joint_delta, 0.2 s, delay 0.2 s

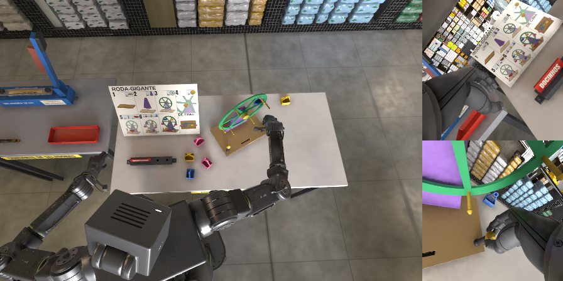R joints -9 51 15 70 47 -44 9, 405 -639 84, 0 0 -100, 85 -53 0, 14, tips 12 26 104, 20 51 105, 4 53 105, -9 36 47, -18 35 43. L joints 38 62 -72 115 4 -30 56, 496 179 161, 37 -10 -93, -78 51 -36, 28, tips 13 -19 104, 20 -59 105, 5 -60 105, -8 -34 55, -18 -32 50. Torso joints 812. Base. Camera 33 -164 1228, 33 -14 -93, -38 -93 1

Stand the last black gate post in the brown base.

R493502505506501496502501t500499500i500501500m500501500r500500500l500500500 L500501500502500499500499t500500500i500500500r500500500l499500500 B500500500
